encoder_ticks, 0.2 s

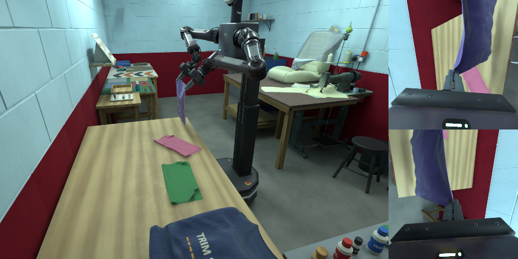R joints 99 48 -120 137 -49 -57 64, 439 -116 1116, 71 13 -69, 68 12 72, 2. L joints 25 61 -48 139 -43 -62 15, 440 140 1116, 71 -13 -69, -68 13 -72, 2. Torso joints 911. Base. Camera 788 1480 1463, -26 -87 -42, -96 29 0
3171,2589,677,3609,1486,1396,2771,2,2329,2744,1502,3625,1555,1340,2220,2,911,0,0,2048

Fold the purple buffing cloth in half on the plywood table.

3143,2582,671,3625,1473,1362,2793,0,2310,2779,1464,3646,1635,1331,2177,0,911,0,0,2048
